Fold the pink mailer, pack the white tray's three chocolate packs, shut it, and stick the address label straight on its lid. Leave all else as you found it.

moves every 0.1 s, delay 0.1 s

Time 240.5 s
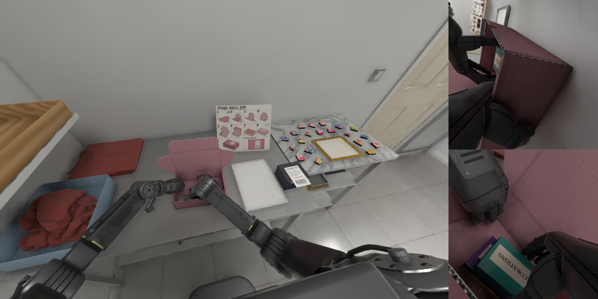C546 R477661344503600508468493595070t512498605i518580606m503581605r489581602l477579590e543628273 L444669347486585550402495480005t513469603i516452604m503451604r490451601l476452591e407615253

R513454490514492499500t500502500i500498500m500497500r500497500l500496501
R511456491515492503500t500507500i500492500m500491500r500491500l500491501
R507460495517492507500t500510500i500489500m500488500r500488500l500488501e527502497
R503464498517492510500t500510500i500489500m500488501r500488500e530500501
R502466499518492512500t500509500i500489500r500493500l500497500e529499501
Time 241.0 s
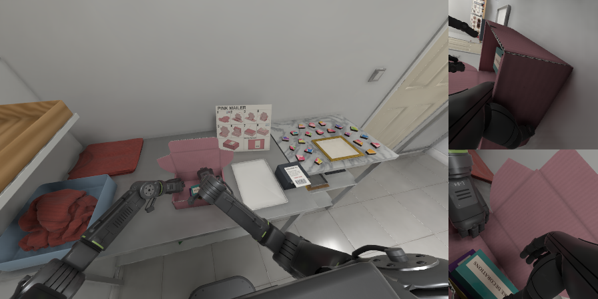C546 R480644342496596529459472587050t512507605i518570606m503569605r489569602l477566592e553630271 L444669347486585550402495480005t513469603i516452604m503451604r490451601l476452591e407615253

R501467500518492512500t500509500i500495500m500495500r500495500l500499500e527499498
R501467500519492512500t500498500i500499500m500499500r500496500e524500495
R501467499519493512500t500504499i500496499m500496499e521500494
R500467499519493513500t500501500i500498500m500498500e519500493
R500467500518493512500t500505499i500497499m500498499e516499494 Lm501505497l501502500
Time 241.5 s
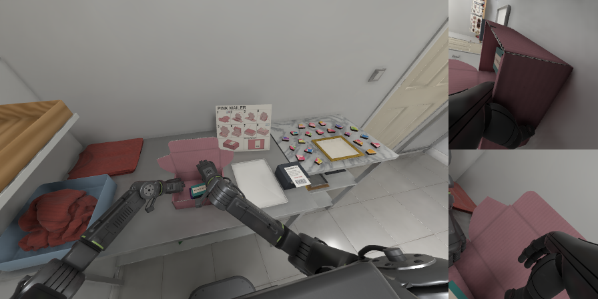C546 R479630343477583551458444572036t512514605i518562605m504563605r489563602l477565592e563629269 L444669347485585550402495480005t513469603i516452604m503451604r490451601l476452591e407615253

R500466502516494511500t501512498i500494499m500497499
R499464506510497508500t500502500i500501500m500501500
R498460511504501505500i500502501m500501501
R497457518496506501500
R496454522490510497500e469484546
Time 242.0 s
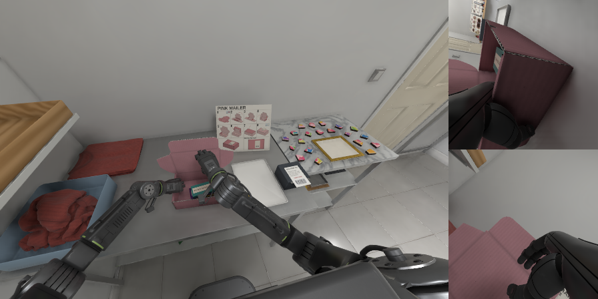C546 R479615347468573560463432563033t512517604i518562605m503563606r489563602l477565592e563628273 L444669347485585550402495480005t513469603i516452604m504451604r490451601l477452592e407615253

R495452525485513495500t500499500e460477553
R495453524484513494500
R497465516488509496500
R499480507493505497500
hold
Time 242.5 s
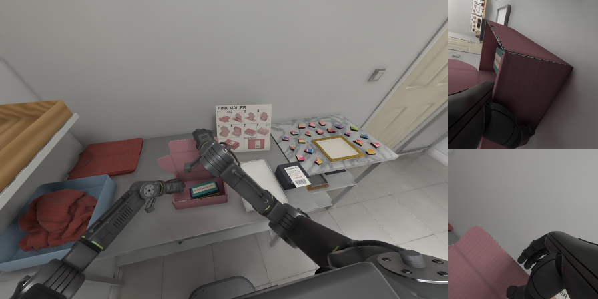C546 R478599354480585550469447579034t512516605i518562606m503563606r489563602l477565592e549620289 L444669347486585551402495480004t513468603i516452604m504451604r490451601l477452592e407615253

hold
hold
hold
R497502514497499499500t500502500i500498500m500499500r500497500l500497500 L501505500500503503500
R495505527494498498500t501510498i500494499m500497499r500493500l500493500e499484521 L501508500500506506500
R496510527494498498500t500505500i500494500m500494500r500495500l500497500e506481523 L501509500500506506500
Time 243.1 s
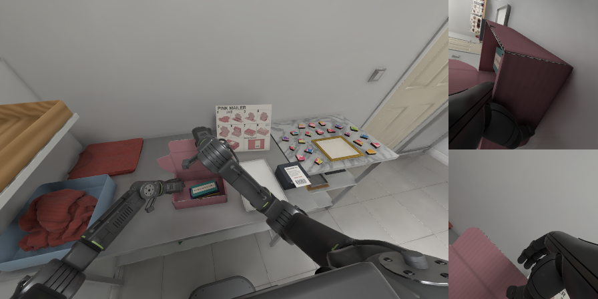C546 R477599357482586548469449580032t512517604i518561606m504562606r489561602l477563592e547618292 L444669347485585551402494481004t513468603i516452604m504451604r490451601l477452592e407614254

R498515518t500504500i500495500r500495500l500496500e514485518 Lr500502499l501501499
R500519507t500501501i500497500m500495500l500497500e518492510 Li501512495r500501500l500499500
R501519502t501506499i500496499m500498499e515497504
R501515501t501507498i500495499m500498499r500498500l500496500e509500501
Rt500508498i500495499m500498499r500499500l500499500
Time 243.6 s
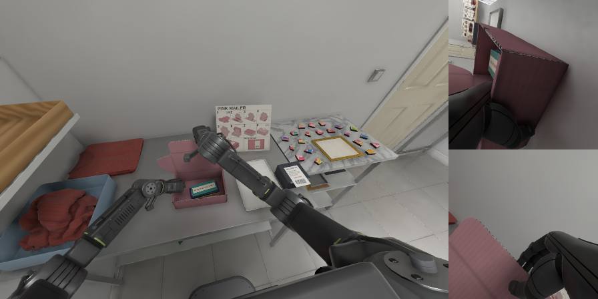C545 R476606363482588544467453582017t513525604i518554605m504556605r489555602l477557592e553614297 L444670348483584551402489485004t513469603i518452604m504452603r490452601l477452591e407614256

Rt500506498i500496499r500501500
Rt500505499i500496499m500498500r500495500l500495500
Rt500505499i500496499m500498500
Rt500505499m500498500r500495500
Rt500506498i499495499m500497499r500497500l500497500
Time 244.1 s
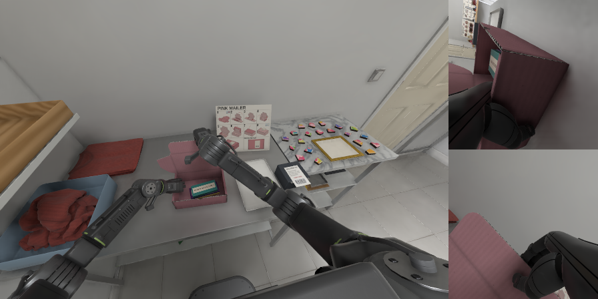C545 R476607363482588544467453582005t513534602i518549604m504553604r489550602l477552592e553614297 L444670348484584551402490485004t513469603i518452604m504452603r490452601l477452592e407614255

Rt501507497m500497499r500498500
Rt501508497i500493498m500497499r500498500l500498500e508491509
R500499500t501508497i500492498m500497500r500498500e516482518
Rt501509497i500491497l500498500e522473524
R501501498502498501500t501511496i499490497m500497500r500498500e525476519
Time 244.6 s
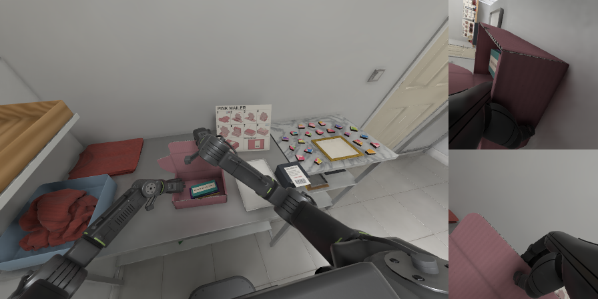C545 R476607363482588544467453582000t514535602i518548605m504548604r489547602l477549592e557610301 L444670348484584551402490485004t513469603i518452604m504452603r490452601l477452592e407614255

R502504494507494504500t501513495i499489496m500497499r500498500l500498500e528489505
R503506490513491506500t501514494i499488495m500497499r500498500l500498500
R504507487517489509500t501514494i500486495m500497499r500498500l500498500
R504508487519490510500t501515493i500484494
R504509488520490511500t501516492i500483493m500496499
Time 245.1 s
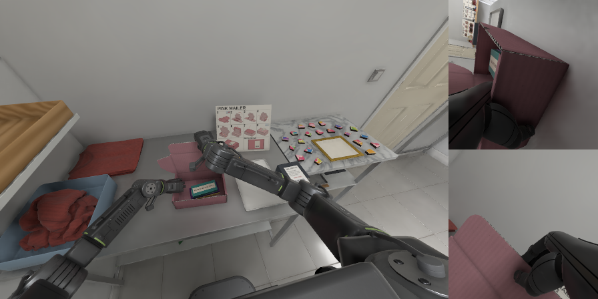C545 R477608360472580554464439571000t514537602i518550605m503546604r489544602l477546592e568610299 L444670348484584551402490485004t513469603i518452604m504452603r490452601l477452592e407614256

R503510488520491512500t501517492i499481492r500499500l500499500
R502511489521491512500t501518491
R502512490521493513500t500519490i498480491
R503512491521495514500i503479491m501495498e495534451
R502514491521496514500e483536444
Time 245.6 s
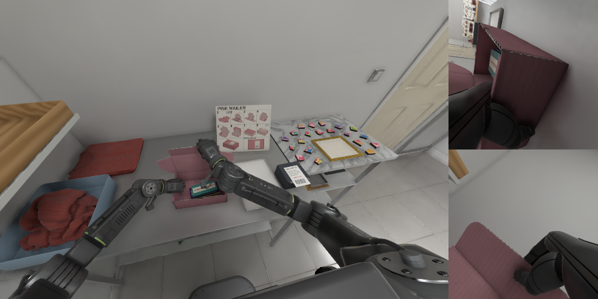C545 R477610356454556569470417547000t515538601i516550605m503546604r489543602l476545592e572621284 L444670348483584551402490485004t513469603i518452604m504452603r490452601l477452592e407614256

R501515491520498512500e478531448
R500517492519499511500e484520465
R500518492518500511500
R499519493519499513500t498512494i498485494m500497498
R497520492518499512500t499503499i499495498m500498499
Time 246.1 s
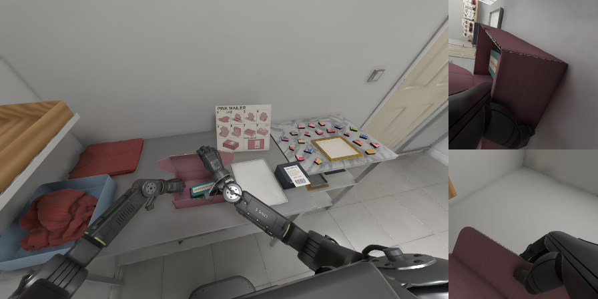C545 R478613353446527579485404522000t516540601i520550606m504546605r489544603l477545592e569627274 L444670348483584551402489485004t513469603i518452604m504452603r490452601l477452592e407614256

R496523492515498510500t500498501i499500500m500499500l500501500
R494526494t500497501i500501500m500500499r500500499l500501500
R493529498502499501500t500499500m500498499r501498499
R495531505495500497500t500499500m500499499r501498499l501500500
R496531511490500493500t500497499i500503499m500501499r501500499l501502500
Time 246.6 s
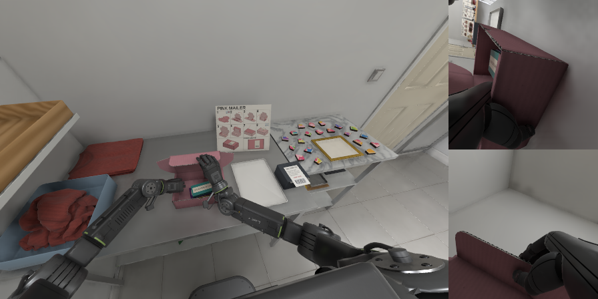C545 R477621350443508582495400507002t515536602i520551606m504549605r489549604l475548593e567626278 L444670348483584551402489485004t513469603i518452604m504452603r490452601l477452592e407614256

R496529517487500491500t500489501i499508500m500508500r500508498l501512499
R496526519486499491500t499485501i499509500m500509499r501509497l502515498
R496519515489499493500t499485501i499506500m500506498r502504496l502512498
R498510509t498492501i499502500r502502497l501505499
Rt499499501r501498498
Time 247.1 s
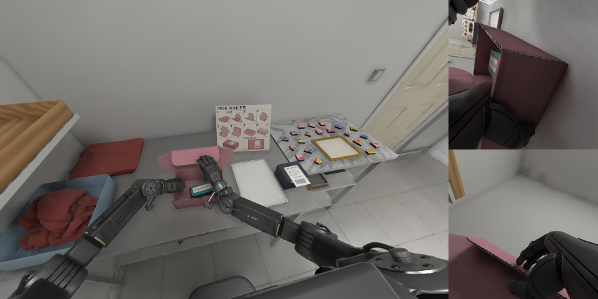C545 R476631355444526579485403521031t514518604i519560605m504563605r490565602l477563591e566625278 L444670348483584551402489485004t513469603i518452604m504452603r490452601l477452592e407614256

Rl500498501
Rm500497500
Rt499500500i500501500m499498501r500497500l500500501 Lt503475488i499511495
R504500497499501499500m499496501r499496500 Lt501487495i499505498m500502499
R509497491498501499500t500499500r499495500 Lt500501500i501500500m500499500r500499500
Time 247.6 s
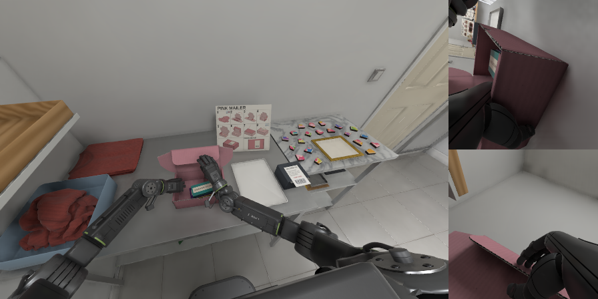C545 R476632356444527578484404522031t513519605i518560606m503565605r490565601l477562592e566626278 L444670348483584551402489485004t513469603i518452604m504452603r490452601l477452592e407614256

R515494485497502498500m500494500r499495501e515506477 L500500497i501499500l500499500
R518492482497502498500m500495499r500496501 L500487494500500499500
R519491481496502497500t500499500i500501500l500501499 L500474492499498497500t500499500i500499500m500499500r500499500l500498500
R520490481495502497500 L500463490497495494500t500500499i500499500m500499500r500498500
R520491483493502496500r500499500 L499459489495492490500t500508500i500493501m500492501r500492500l500493500
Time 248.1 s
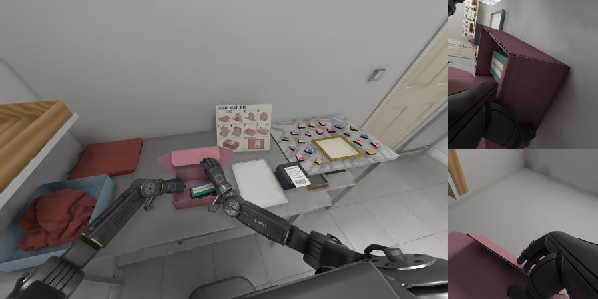C546 R482629349446533578481406527031t513518605i518561606m503560605r490560602l477563592e574628267 L444665345484586549402491484009t513471604i518450605m504450603r490451601l477451592e404612252

R520493487490503495500 L499460489492489487500t500511500i500488500m500489501r500493501l500488500
R520494492487504493500m501499500r500501500 L497463491491486485500t500507501i499492500r500493501l500491500
R519493496486505492500r500502500 L496467492490484484500t500509501i499491500m500490501r500491501l500489500
R518493497485504492500 L494471493490483485500t500507501r500491500l500492500
R517494499484504491500m500501500r500501500 L491476494491482486500t500506500m500496500
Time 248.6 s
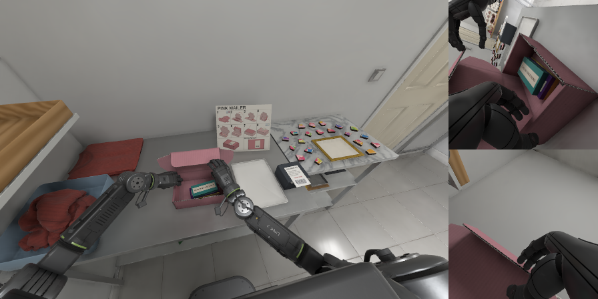C546 R490627345454549574475413542031t513517605i518562606m504560605r490562602l477564591e576629257 L444650342493593537406506467033t513482604i518437605m504436605r490439602l477437592e399610250

R518497499483504490500 L490481496491481487500m500499500l500497500
R518498499482504490500 L489485496491480487500
R518497498482504490500 L488486496491480488500t500501500
R517496498482504490500 L487486496492480488500
R518496499482505490500 L487486496492480488500
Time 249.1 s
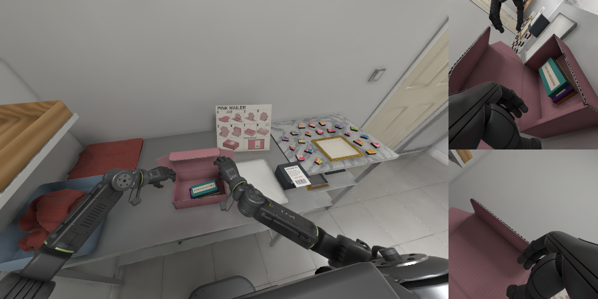C546 R497626344465570562468429563032t513517605i518562606m504561605r490562602l477564591e588620270 L439643339502597524420516442040t513487604i517435605m504434605r490434602l477432592e397609246

R518496499482505490500 L486486496492480488500
R518496500483504491500 L486486497491480488500
R517497501484504493500 L487486496491480488500
R517498505485504497500 L487487496491480488500
R517500509487505502500 L487487497492480488500
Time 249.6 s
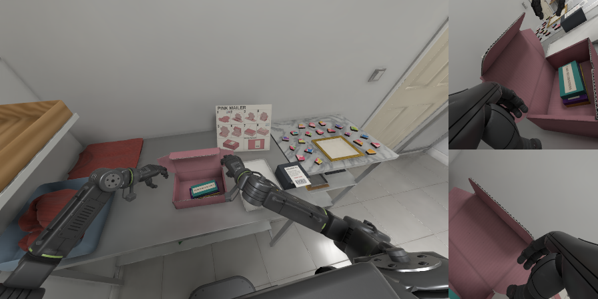C546 R505625344478587544466451580032t513517605i518562606m504561605r490562602l477564591e592614278 L434638338514598514443519420040t513487604i517435605m504434605r490434602l477432592e395608243

R518501513489506508500 L487488500493480488500
R517503517491507513500e510493499 L487489504495481487500
R517504519492507516500 L487491508497481485500
R517504520493507517500 L487493512498482484500
R517505520493507517500 L487494515500482483500
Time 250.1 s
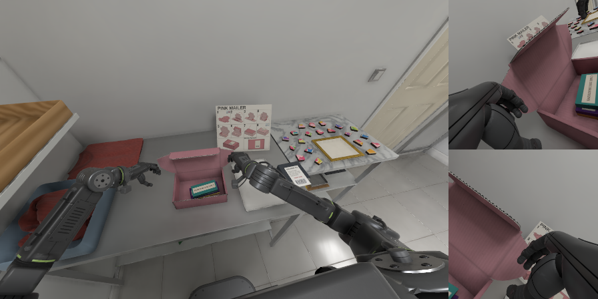C546 R511627350469589533479459589032t513517605i518562606m504561605r490562602l477564591e596611278 L429633339529595512471520406040t513487604i517435605m504434605r490434602l477432592e395609241

R517505520493507517500 L487495515500482482500
R517505520493508517500 L487495516501482482500
R517504520493508518500 L487495516500482482500t500499500
R516505519493508518500 L489496516501482483500t500495500i500505500m500505500r500505500l500505500
R515505519493507518500t500501500i500499500m500499500r500499500l500499500 L491497515501482483500
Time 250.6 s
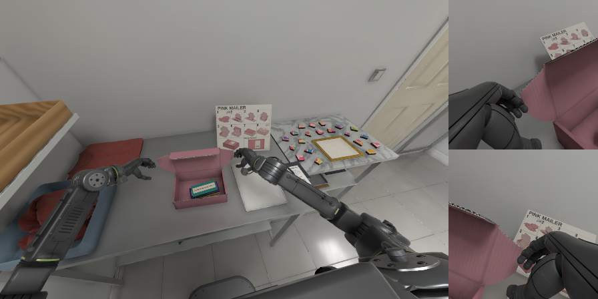C546 R517629358451582528497466594032t513517605i518562606m504561605r490562602l477564591e597611275 L424631346548585521501523403040t513487604i517435605m504434605r490434602l477432592e398612241

R511505518493507517500 L494498514501482483500t500499500i501500500m499500500
R507504517493507517500 L497500512500482483500t500491499i500503500m500502500r500501500
R502504515493508517500 L501501511500482482500t500499500i500501500
R497504513493508517500 L503503510500482482500t500493499i500505500
R494504512493508517500 L504503510501482482500t500503500i500499500
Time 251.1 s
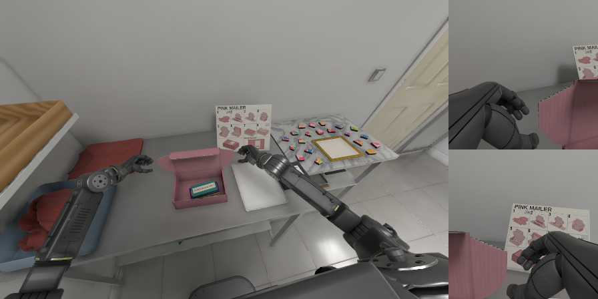C546 R520630366435571526514477596030t513518605i518561606m504560605r490561602l477563591e595614275 L423630353561572534531519407028t513480604i518440605m503439605r490439602l477437592e405618242

R492504511493507517500 L505504510501482483500i500499500
R494503509495506514500 L504503508501486486500
L503502505500491492500
R498500501499502504500
hold
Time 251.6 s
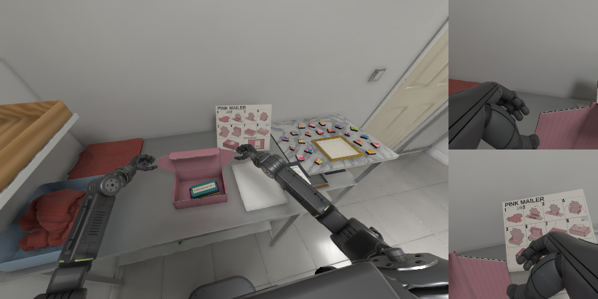C546 R517631370424559527525489596030t513518605i518561606m504560605r490561602l477563591e589617275 L424631357565559547551511415030t513482604i518439605m504440605r490439602l477437592e412622242

hold
R500499499
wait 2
L500499498
L500498496
hold
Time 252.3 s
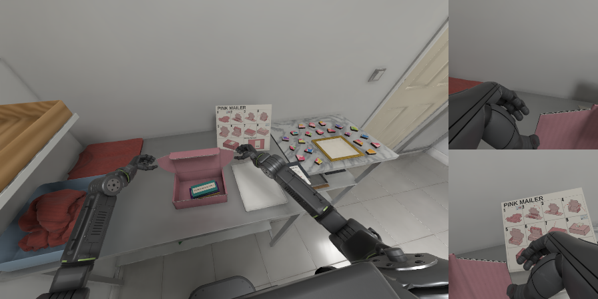C546 R517631370424559527526489596030t513518605i518561606m504560605r490561602l477563591e589617275 L424631357565559548552511415030t513482604i518439605m504440605r490439602l477437592e413623242

hold
hold
hold
R494499499500503500500t500504500i500495500m500496500r500496500l500495500 L507499501501497500500t500497500i500503500m500504500r500503500l500504500
R487499498500505500500t500505500i500494500m500495500r500495500l500494500 L515499503501494499500t500496500i500505500m500505500r500505500l500505500
R481499498500508500500t500505500m500495500r500495500 L521500504501491499500m500505500l500505500
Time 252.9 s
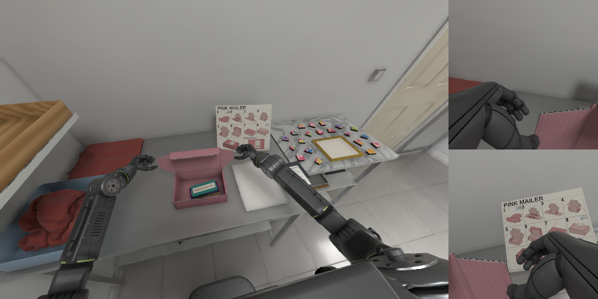C546 R516631370424559528527489596026t513520605i518558606m504558605r490559602l477560591e587619274 L425631356564559549553511416027t513481604i518441605m504442605r490441602l477439592e415624242

R481499498500508500500t500508498i499495499m500498499e471516497 L521500504500491499500t500497500i500504500r500503500
R486499499t500501500i500499500m500499500 L515500502500493500500i500501500m500501500
Lt501489497i500506498m500503499
Ri500501500 Lt500500501i500501500m499500500
Rt500501500i500497500m500498500r500497500l500498500 L501499499t500494499i500504500m500502500r500506500l500506500
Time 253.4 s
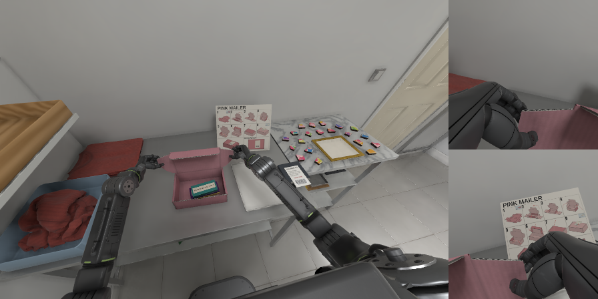C546 R511631370427559534534489593018t513524604i518554606m504555605r490555602l477557591e579623274 L431631358560559555561511422014t513473603i518448604m504446605r490444602l477443592e423627242

Rt500505500i500494500m500495500r500495500l500496500 Lt499503501i500499501r500502500l500503500
Rr500495500l500496500 Lt500497500i500504500m500504500r500505500l500506500
Rt500505500i500494500m500495500r500495500l500496500 Li500504500m500504500r500505500l500506500
Rt500505500i500494500m500495500r500495500l500496500 Lm500504500
Rt500505500i500494500m500495500r500495500l500496500 Lt500497500i500504500m500505500r499500500l501506500
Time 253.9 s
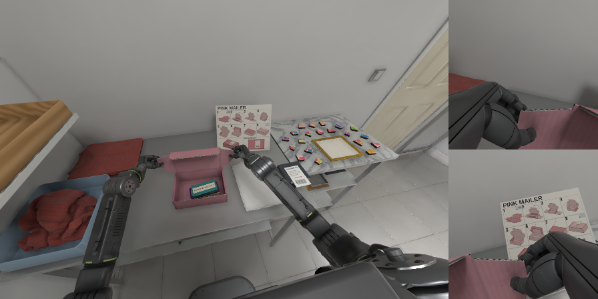C546 R511631370427559534534489593007t513529605i518547606m504549605r490549602l477552591e579623274 L431631358560559555561511422009t513472604i518451605m503450605r490451602l476451592e423627242

Rt500503500i500495499m500494500r500495500l500496500 Li500504500m500505500r500499500l501505500
Rt500502499i499496499m500498499r500494500l500495500 Lt500497500i500504500m500505500
Rt502514494i499491496m500498498r500494500l500492500 Lt500502501i500505500m500499500
Rt503526488i498487494m500496497 Lt501490497i499505498m500503498r500502499l500502500
Rt505533483i498484492m500493496 Lt503479491i499510495m501506497r500503499
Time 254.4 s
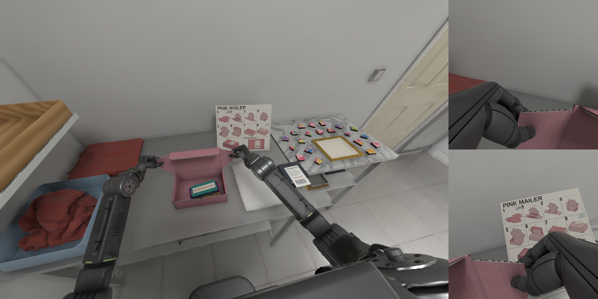C546 R511631370427559534534489593002t512530605i518543606m504545605r489542603l476545592e579623274 L431631358560559555561511422003t513470604i518455606m503454606r490450602l477456592e423627242

Rt505531484r501494497 Lt504470484i499513492m501508496r500504499
R500500498r502493497 L500499498t504473486
R500499491t504529485 L502499492i500514493m500509495r501504499l500501500
R500499483 L505499484i501515493
R497498477 L509499479
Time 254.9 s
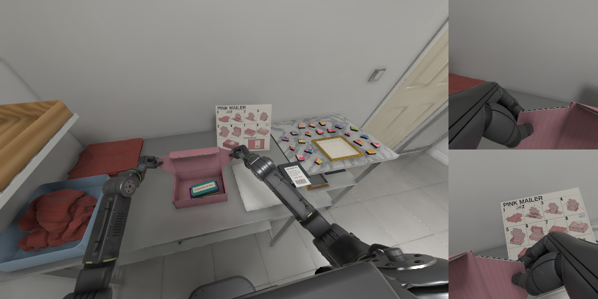C546 R511631369427559534534489593000t513533604i519542605m503545605r490542603l477541591e579623273 L432631357560559555561511422000t512466603i515456604m504454605r489452602l477458592e423627242

R494499475 L513499477
R489499475 L517499480
R485499476t502521490i497488495m500495498r501495498 L521500482t503482492i499512495m501507497
R483500474500500501500t500507497i499495498m500499500r500501500 L524500481t500494498i500505498m500502500r500499500
R483500472t499499500i501499499m500502501r499505502 L526501479t499501500i500501499m500498501r500497501l500499500
